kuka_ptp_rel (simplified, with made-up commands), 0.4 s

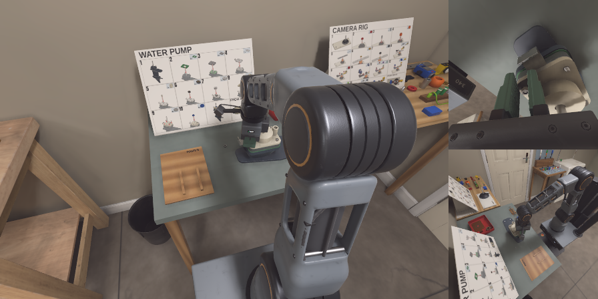R joints 7 9 112 0 59 107, 450 -46 99, 0 0 -100, 92 -40 0, 15. Torso joints 424. Base. Head -14 49. Camera 16 147 590, 64 -16 -75, -25 -97 0

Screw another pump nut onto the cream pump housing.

PTP_REL {A1 0.26, A2 -1.40, A3 1.64, A4 0.49, A5 -0.23, A6 -31.15}
